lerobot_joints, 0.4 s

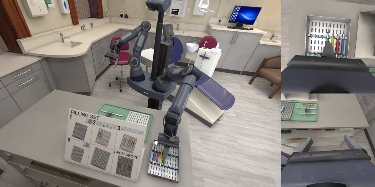R joints 39 -34 -6 141 42 43 75, 298 -301 234, 74 20 -64, 38 -91 15, 110. L joints 39 47 22 69 130 -37 23, 621 508 47, 42 18 -89, 40 -92 0, 0. Torso joints 535. Base. Camera 1024 601 758, -65 -47 -60, -61 79 5
{"right_j1.pos": 39.4, "right_j2.pos": -34.2, "right_j3.pos": -6.3, "right_j4.pos": 140.6, "right_j5.pos": 42.0, "right_j6.pos": 43.4, "right_j7.pos": 75.3, "right_grip.pos": 100, "left_j1.pos": 39.3, "left_j2.pos": 46.8, "left_j3.pos": 21.6, "left_j4.pos": 69.0, "left_j5.pos": 129.7, "left_j6.pos": -36.6, "left_j7.pos": 23.2, "left_grip.pos": 0, "t1.pos": 534.9, "forward.pos": 0.0, "left.pos": 0.0, "turn_left.pos": 0.0}

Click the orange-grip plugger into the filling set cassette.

{"right_j1.pos": 39.2, "right_j2.pos": -34.0, "right_j3.pos": -6.5, "right_j4.pos": 140.7, "right_j5.pos": 42.1, "right_j6.pos": 43.2, "right_j7.pos": 74.9, "right_grip.pos": 100, "left_j1.pos": 40.0, "left_j2.pos": 39.5, "left_j3.pos": 25.9, "left_j4.pos": 81.2, "left_j5.pos": 131.7, "left_j6.pos": -34.3, "left_j7.pos": 14.7, "left_grip.pos": 13, "t1.pos": 536.6, "forward.pos": -0.1, "left.pos": 0.0, "turn_left.pos": 0.0}
